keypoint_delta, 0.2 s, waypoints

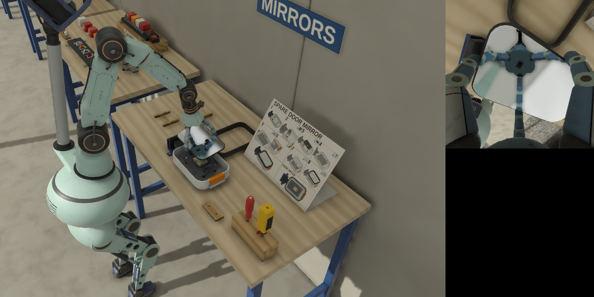R -93 1112 1372, 11 99 8, 58 0 -82, 142, tips 0 -77 147, 75 41 144, -73 40 145. Base. Camera 1241, 2 65 76, 100 -2 0

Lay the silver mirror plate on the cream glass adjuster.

R513513464485501477473502493t501524504i442479503m560481502
